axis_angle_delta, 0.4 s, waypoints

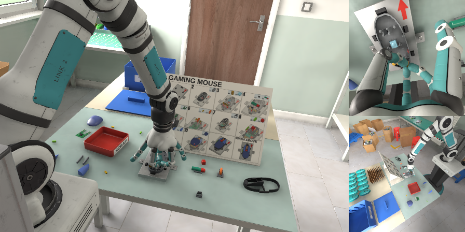R 470 -176 41, -1 0 -100, -93 -36 1, 5, tips 0 -10 132, 89 -29 145, 7 8 132, -7 9 132, -95 -31 143. Base. Camera -242 -345 659, 85 16 -50, 22 -97 7

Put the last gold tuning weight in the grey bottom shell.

position: 0.0 -0.1 -0.1; gripper: 0.0; thumb: 0.0 1.1 -1.0; index: 0.0 0.0 0.0; middle: -0.9 -0.8 -0.9; ring: 0.9 -0.9 -0.9; little: -0.5 -0.2 -0.4
base: 0.0 0.0 0.0
